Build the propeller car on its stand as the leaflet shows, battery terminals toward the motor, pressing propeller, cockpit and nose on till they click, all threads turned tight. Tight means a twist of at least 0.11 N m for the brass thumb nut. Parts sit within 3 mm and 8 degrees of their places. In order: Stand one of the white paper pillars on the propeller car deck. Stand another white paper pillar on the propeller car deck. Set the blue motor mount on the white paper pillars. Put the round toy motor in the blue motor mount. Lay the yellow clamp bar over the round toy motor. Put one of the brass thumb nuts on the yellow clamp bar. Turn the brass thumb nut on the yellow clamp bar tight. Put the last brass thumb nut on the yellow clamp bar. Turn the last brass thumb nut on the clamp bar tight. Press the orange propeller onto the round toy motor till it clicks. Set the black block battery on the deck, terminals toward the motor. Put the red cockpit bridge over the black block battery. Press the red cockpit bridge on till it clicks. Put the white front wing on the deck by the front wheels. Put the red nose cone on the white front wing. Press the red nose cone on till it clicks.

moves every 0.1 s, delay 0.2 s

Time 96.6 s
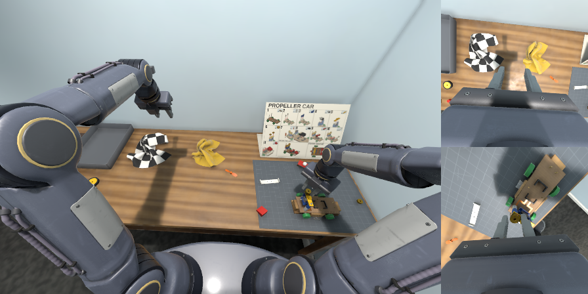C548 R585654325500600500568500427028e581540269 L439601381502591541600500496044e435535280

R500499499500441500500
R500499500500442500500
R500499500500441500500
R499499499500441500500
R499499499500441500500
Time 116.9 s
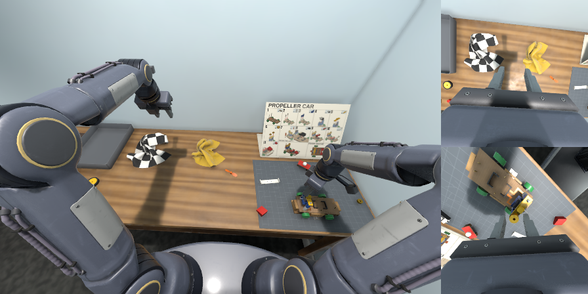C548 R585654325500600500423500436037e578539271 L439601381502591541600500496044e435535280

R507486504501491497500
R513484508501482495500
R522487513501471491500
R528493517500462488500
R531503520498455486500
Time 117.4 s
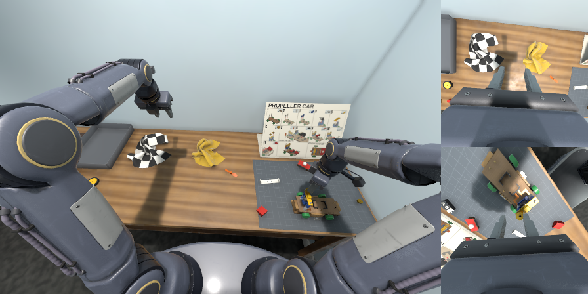C548 R589648328505600502436504423037e578538268 L439601381502591541600500496044e435535280

R532511520496453485500
R528516517495458485500
R523517513495464486500
R515514509496475490500
R510509506497484493500
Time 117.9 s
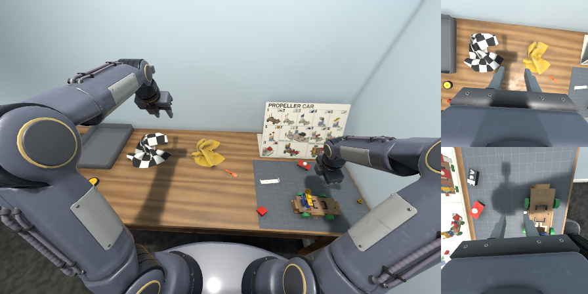C548 R604653338526596508509506401037e579542276 L439601381502591541600500496044e435535280

R504503502498493497500
R501500500499497499500
hold
hold
B499497500
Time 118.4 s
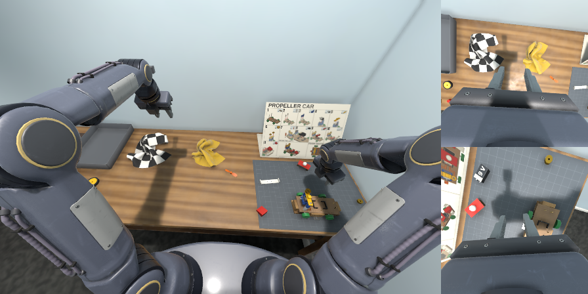C548 R608656340532594510531500405037e580544281 L439601381502591541600500496044e435535280

B496487500
B492472500
B488459500
B485449500
B482443500
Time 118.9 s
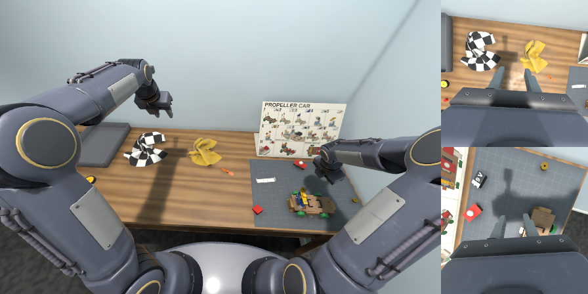C548 R609656340533594510531500405037e579544281 L439601381502591541600499496044e434535280

B482442500
B484446500
B486453500
B489464499
B493477499
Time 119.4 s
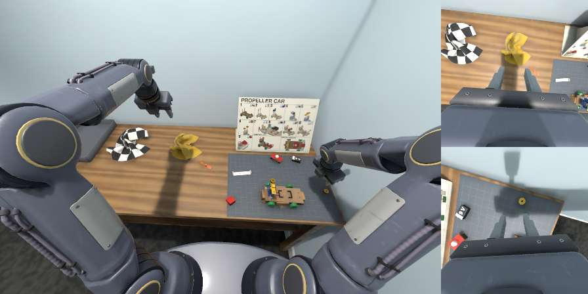C548 R608656341532594510530500405037e577544282 L439601381502591541600500496044e431535281

hold
hold
hold
hold
hold
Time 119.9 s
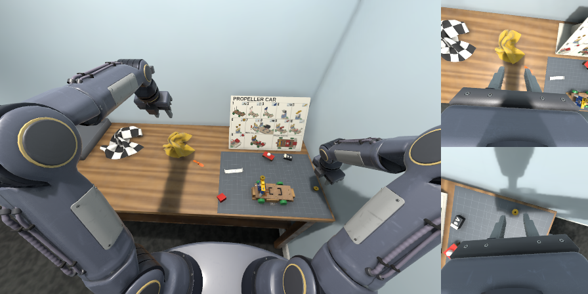C548 R608656341532594510531500405037e580544281 L438601381502591541600500496044e435535280

hold
hold
R500505499
R500512499
R501519499
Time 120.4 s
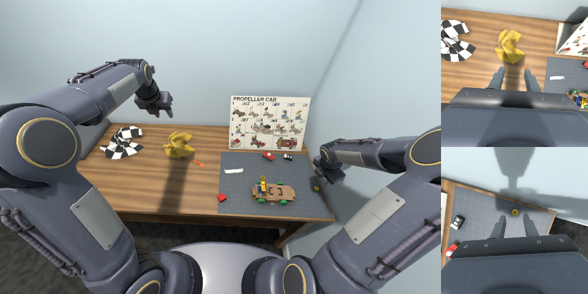C548 R608656340532594510530500405037e580544281 L439601381502591541600500496044e435535280

R502522500
R502518500
R501512500
R501505499
R500501499
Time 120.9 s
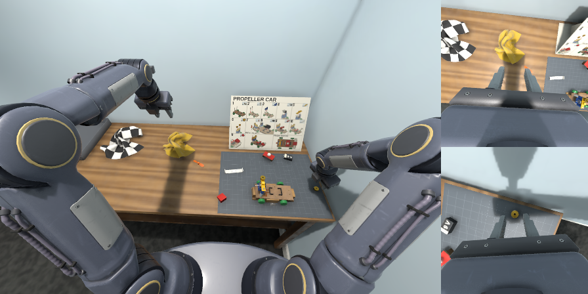C548 R609666341532594510530500405037e581548287 L439601381502591541600500496044e435535280

hold
hold
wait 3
R500503500500497500500
R501509500500494500500
R501515500500492500500
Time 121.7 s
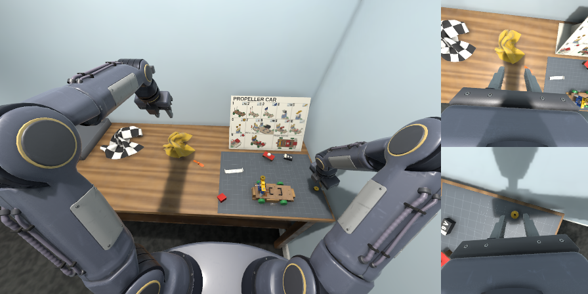C548 R609667341532594510530500405037e581549289 L439601381502591541600500496044e435535280

R502519500501491500500
R503519500501493500500
R503518500500496500500
R502512500
R500506500
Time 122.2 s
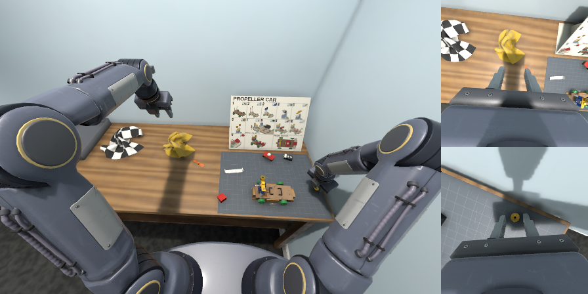C548 R610675341531594515543500410037e582553293 L439601381502591541600500496044e435535280

R500502499
hold
hold
hold
R499499500500500500474
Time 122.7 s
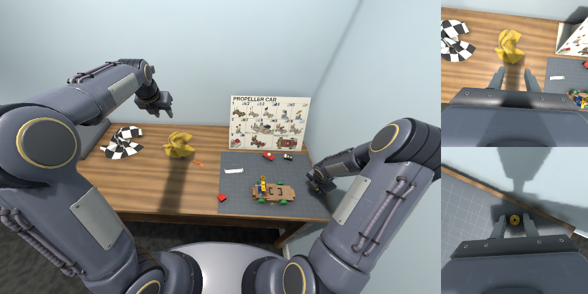C548 R611679341531594515544500410037e582555296 L439601381502591541600500496044e435535280

hold
hold
hold
hold
hold
R500499499
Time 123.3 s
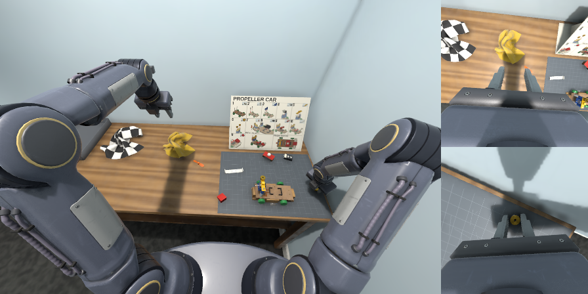C548 R611679342531594515544500410021e582555296 L439601381502591541600500496044e435535280

hold
R500497499
R500492499
R497485498500498500500
R493477498499495500500
R484472497498489501500
R472470494496481503500
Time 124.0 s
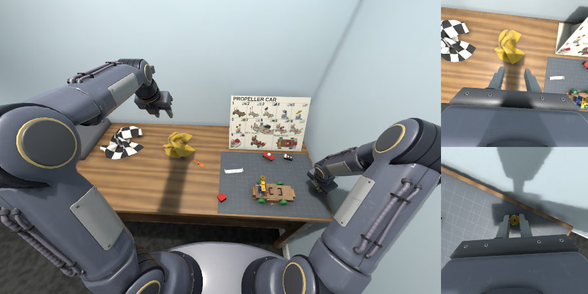C548 R611676341530594515544500410020e582553294 L439601381502591541600500496044e435535280

R460472492494471504500
R449475491494462505500
R442478490495456505500
R440479489496455505500
R439479489498454504500
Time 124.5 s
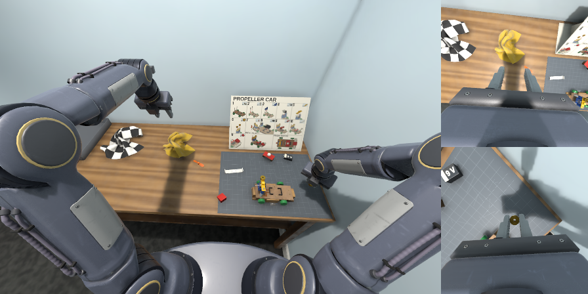C548 R594662339519597518577497436020e583544278 L439601381502591541600500496044e435535280

R440479490501454504500
R439479490503454504500
R440479489505455504500
R443482490507458503500
R453490492507465502500
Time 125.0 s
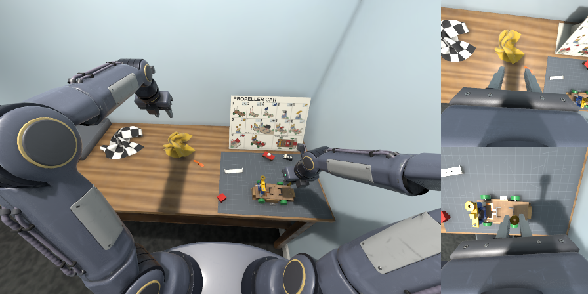C548 R563651334495597522599502514020e582540266 L439601381502591541600500496044e435535280

R464498494506473502500
R477506495504483502500e507505509
R487509497503491501500
R495509498
R499506499
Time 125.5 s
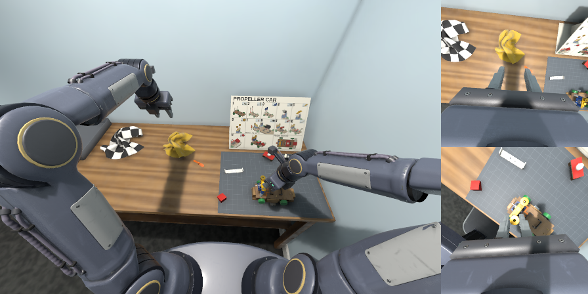C548 R541647330478594525576501565020e583540264 L439601381502591541600500496044e435535280

R500502499500500500500
R500500499
hold
hold
hold
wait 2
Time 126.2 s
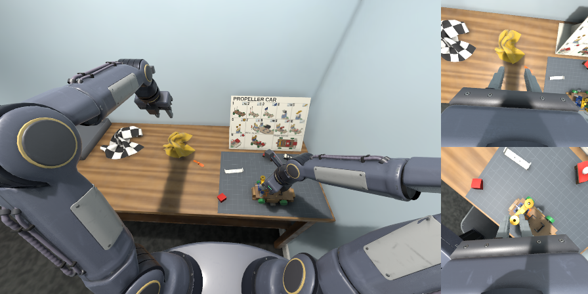C548 R540650330477594525574500568020e584541267 L439601381502591541600500496044e435535280

R500500499
R500502500
R500504500
R500505500
R500505499
R500505499
R500504499
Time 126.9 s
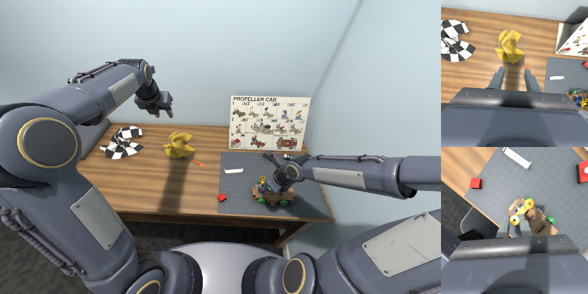C548 R540652330477594525574500568020e584541268 L439601381502591541600500496044e435535280

R500502499
hold
hold
R500500499500500500510
hold
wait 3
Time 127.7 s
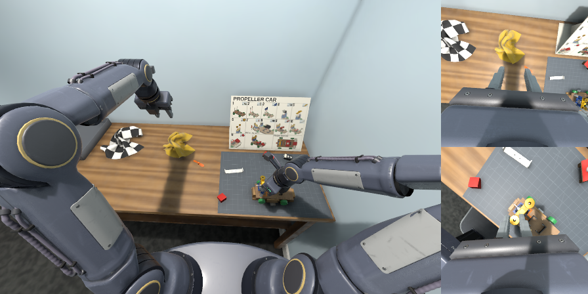C548 R540654330477594525574500568020e584542270 L439601381502591541600500496044e435535280

hold
R500499499499500499500
R500499499497500497500
R500500499494500494500
R501500499491500491500
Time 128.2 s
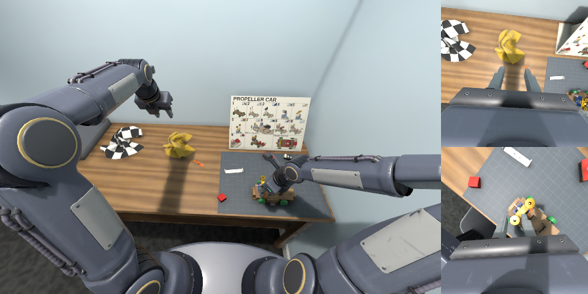C548 R540654330478595524574500568030e584542270 L439601381502591541600500496044e435535280

R501499498489500490500
R501498498488500489500
R500499498489495490500
R500499498492487492500
R500499498496473495500
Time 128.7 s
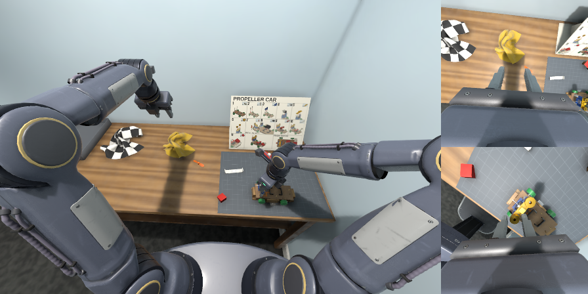C548 R540653329494600506573500568030e581543278 L439601381502591541600500496044e435535280

R501499499499459498500
R501500499500450499500
R500500499500446500500
R500499499500446500500e513509504
R500499500500446500500
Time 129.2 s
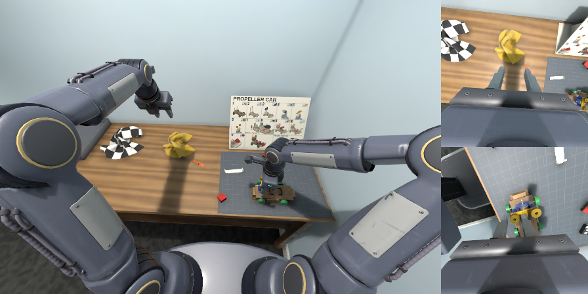C548 R541654329500600500516500599030e582546283 L439601381502591541600500496044e435535280

R500500499501446500500
R500500499501446501500
R500499499500445500500
R500499499500446500500
R499500499500446500500e513513505
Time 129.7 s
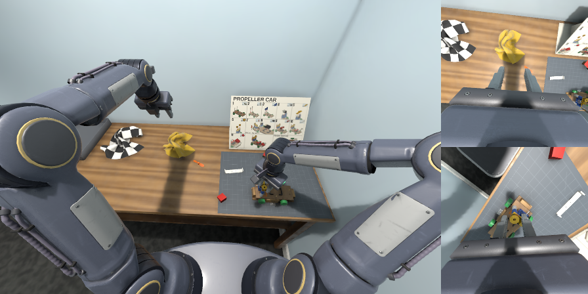C548 R541654329500600500426500568030e588551285 L439601381502591541600500496044e435535280

R500500499500446500500
R500500500500446500500
R500499499500446500500
R500499499500451500500
R500499499500458500500
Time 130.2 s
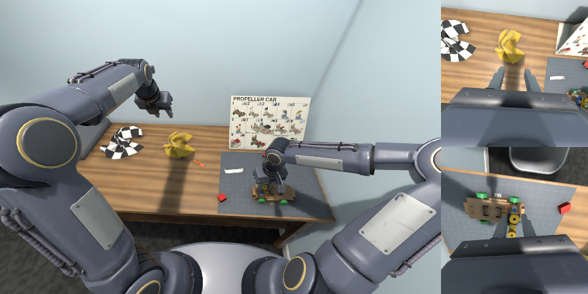C548 R540653329500600500403500475030e594557287 L439601381502591541600500496044e435535280

R500500499500470500500
hold
R499499499500496500500
hold
hold
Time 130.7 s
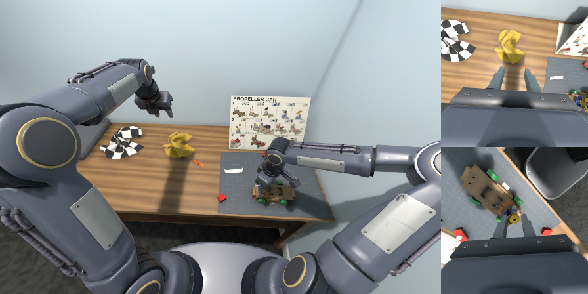C548 R541654329500600500430500429030e598561288 L439601381502591541600500496044e435535280

R500500499500510500484
R500500499500522500500e498498500
R500499499500537500500
R500499499501549500500
R500499499501556500500
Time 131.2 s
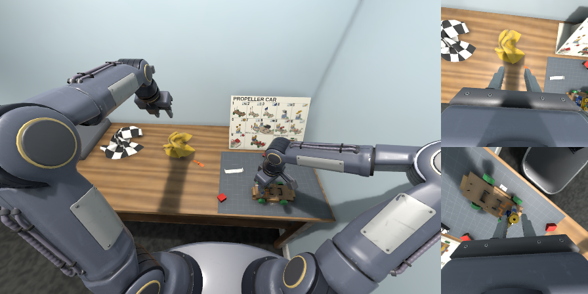C548 R540653329500600499417500444030e597560288 L439601381502591541600500496044e435535280

R500500499500557500500
R500499499500557500500
R500499499500557500500
R500500499500558500490e490492498
R500499499500557500500
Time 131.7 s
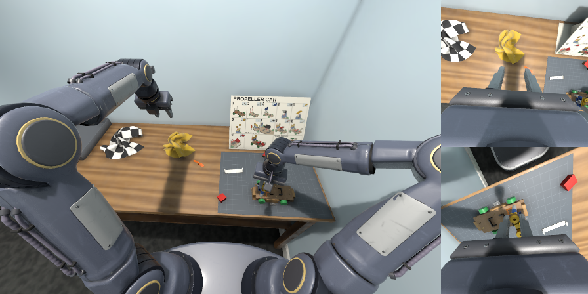C548 R541653329500600500409500541021e591553286 L439601381502591541600500496044e435535280

R500499499500557500500
R499499499500558500500
R499500499500557500500
R500500499500558500500
R500499499500558500500
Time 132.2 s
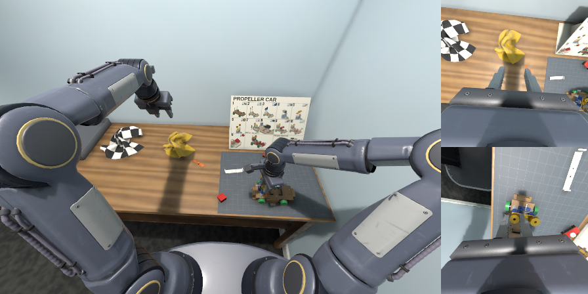C548 R540653329500600500489500599021e585548284 L439601381502591541600500496044e435535280

R500499499499557500500
R500499499499557500500
R500500499500557500500e492496500
R500500499500557500500
R500500499500557500500
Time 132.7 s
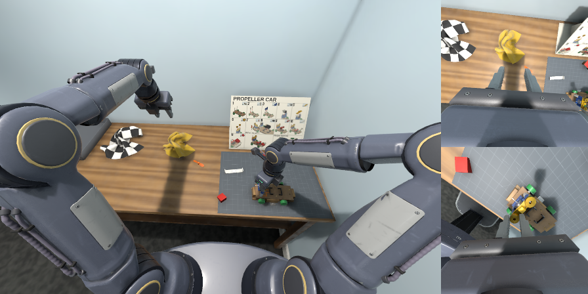C548 R541653329500600500581500559021e579544283 L439601381502591541600500496044e435535280

R500499499500558500500
R500499499500558500500
R500500499500558500500
R500500499500558500500
R500499499500557500500
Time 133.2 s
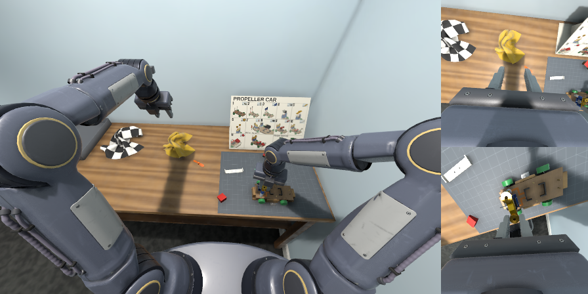C548 R541654329500600500591500459021e573542282 L439601381502591541600500496044e435535280

R500499499500557500500
R500499499500557500500e492498499
R500499499500557500500
R500500499500557500500
R500500499500557500500
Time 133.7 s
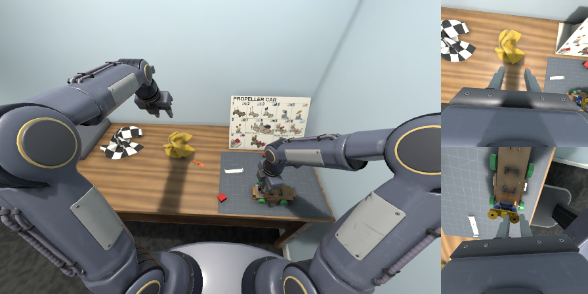C548 R541653329500600500511500401021e568539281 L439601381502591541600500496044e435535280

R500499499500557500500
R500500499500556500500
R500500499500549500500e478495499
R500500499500539500500e470494498
R500499499500524499500
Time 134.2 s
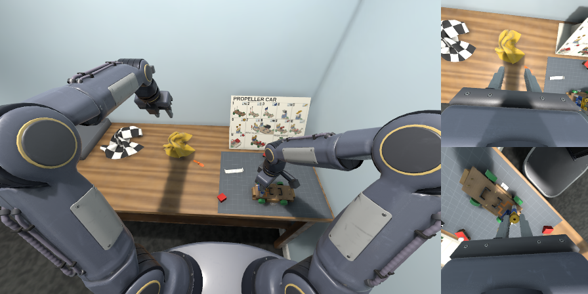C548 R541654329500600500421500438021e561537280 L439601381502591541600500496044e435535280

hold
hold
hold
hold
hold
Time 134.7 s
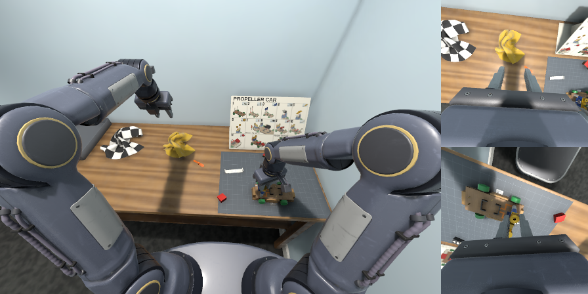C548 R540654329500600500407500464021e553536279 L439601381502591541600500496044e435535280

R501499499
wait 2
R501499499500490500510e495500499
R500499499500478500507
R500499499500462500500
R500499500500448500500
R501499500500442500500
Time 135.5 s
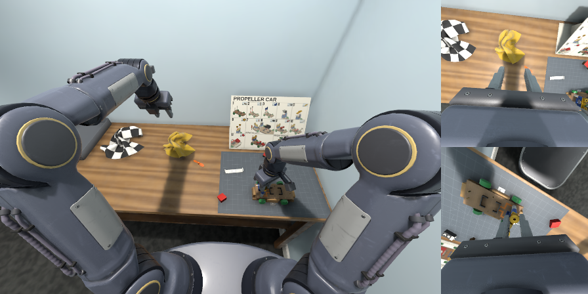C548 R541653329500600499417500444028e553536279 L439601381502591541600500496044e435535280

R500499499500439500500
R500499499500438501500
R500500499500439501500
R501500499500440500500
R500499499500440500500
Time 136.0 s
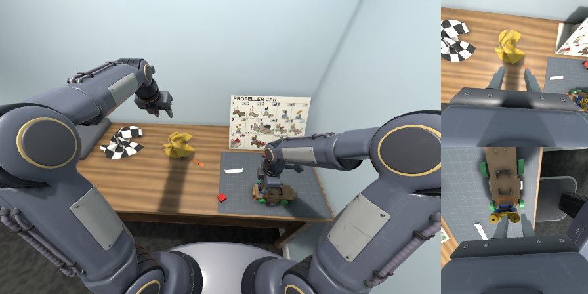C548 R541653329500600500510500401028e560537279 L439601381502591541600500496044e435535280

R500499499500440500500
R500500499500439500500
R500500499500441500500
R500499499500440500500
R500499499500440500500
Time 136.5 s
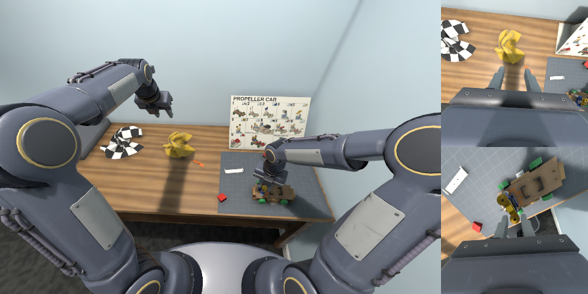C548 R541653329500600500593500464028e567539280 L439601381502591541600500496044e435535280

R500499499500438500500
R500500499500439500500
R500500499500440500500
R500500499500439500500
R500499499500439500500
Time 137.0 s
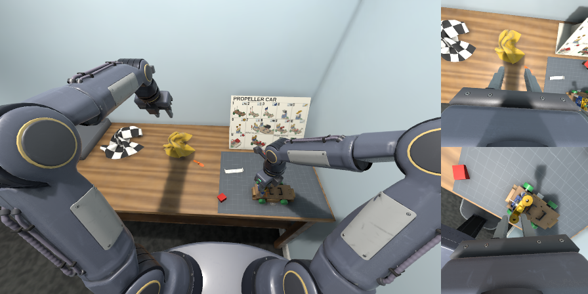C548 R541653329500600500574500567028e573541281 L439601381502591541600500496044e435535280

R500499499500439500500
R500499499500440500500
R500499499500440500500
R500499499500440500500e514509505
R500500499500438500500
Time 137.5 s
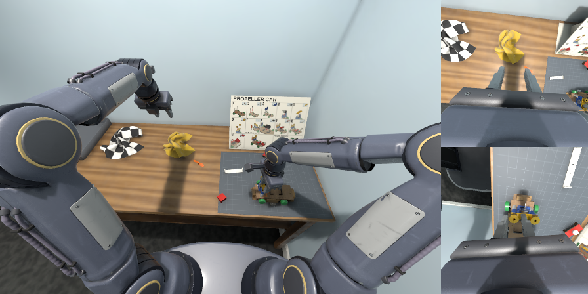C548 R541653329500600500474500597028e578544282 L439601381502591541600500496044e435535280

R500500500500439500500
R500500499500439500500
R500499499500440500500
R500499499500440500500e517513504
R500499499500441501500
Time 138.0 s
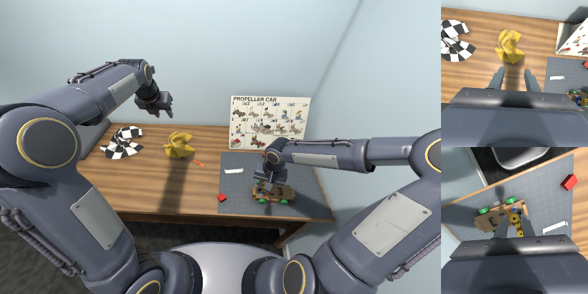C548 R541653329500600500402500519028e585548284 L439601381502591541600500496044e435535280

R500500499500448501500
R500500499500458500500
R499500499500476500500
R500499499500491500500
R500499499
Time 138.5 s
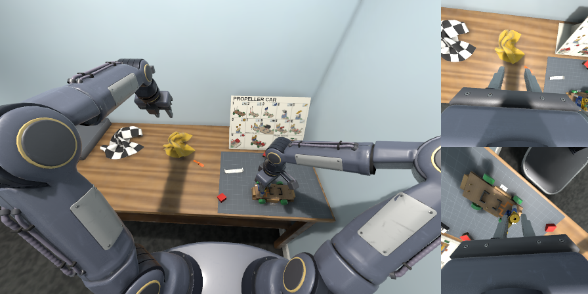C548 R541653329500600500424500435028e592554286 L439601381502591541600500496044e435535280

hold
hold
hold
R500499499500509500485
R500499499500521500500
R500499499501537500500
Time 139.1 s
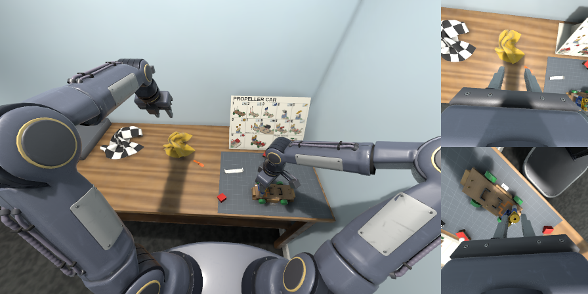C548 R541653329500600499425500433028e592554286 L439601381502591541600500496044e435535280

R500500499501550500500
R499500499500557500500
R500500500500558500500
R500499499500557500500
R500499499500558500500
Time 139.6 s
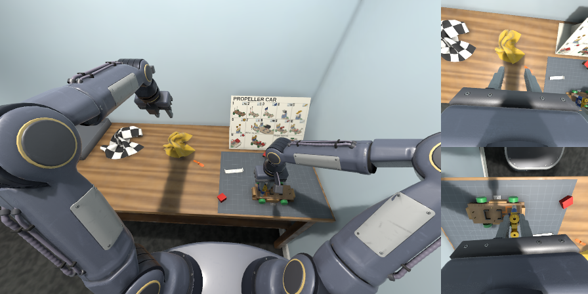C548 R541653329500600500400500506021e588550285 L439601381502591541600500496044e435535280

R500500499500558500490
R500500499500558500500
R500499499500557500500
R500499499500558500500
R500500499500558500500
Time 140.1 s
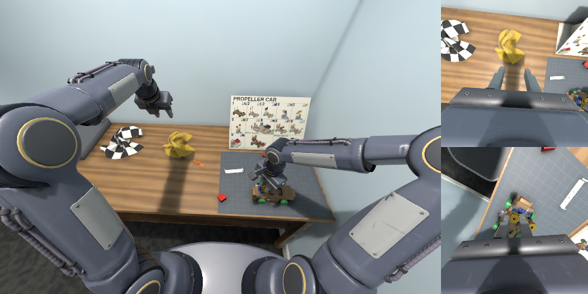C548 R541653329500600500456500590021e582546283 L439601381502591541600500496044e435535280

R500500499500558500500e492496500
R500499499500557500500
R500499499500557500500
R500500499500558500500
R500500499500559500500
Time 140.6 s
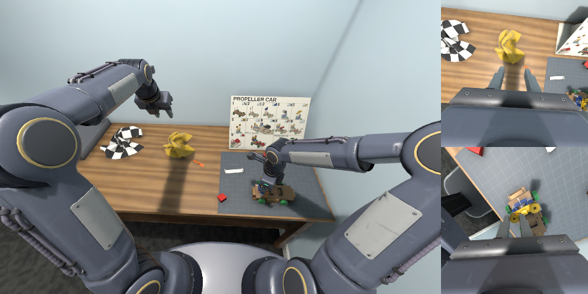C548 R541653329500600500556500583021e576543282 L439601381502591541600500496044e435535280

R500499499500558500500
R500499500500557500500
R500499500500558500500
R500500499500557500500
R500500499500557500500
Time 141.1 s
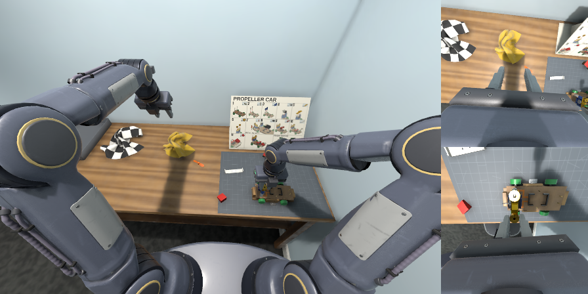C548 R541653329500600500600500492021e571540281 L439601381502591541600500496044e435535280

R500500499500558500500
R501499499500559500500
R501499499500558500500
R501500499500559500500e490498499
R500500499500558499500
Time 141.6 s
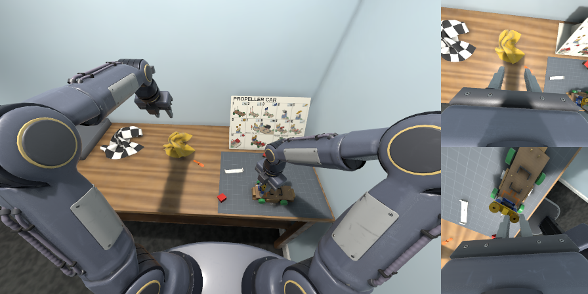C548 R541653329500600500543500410021e564538280 L439601381502591541600500496044e435535280

R501500499500558499500
R501500499500558500500
R501499499500557500500
R501500499500556500500
R500500499500549499500e474497499
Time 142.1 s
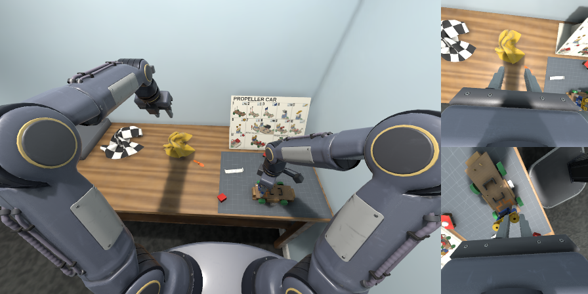C548 R541653329500600500442500419021e558537279 L439601381502591541600500496044e435535280

R500500499500540499500e468497499
R500499499500523500500
R500499499500508500500
hold
hold
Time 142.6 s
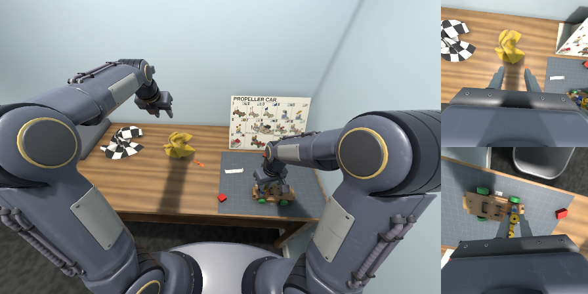C548 R541654329500600500404500473021e547535278 L439601381502591541600500496044e435535280

R501499499500490500510e494500500
R500499499500479500507e491500500
R500499500500463500500
R500499500501450500500
R501500499500444500500
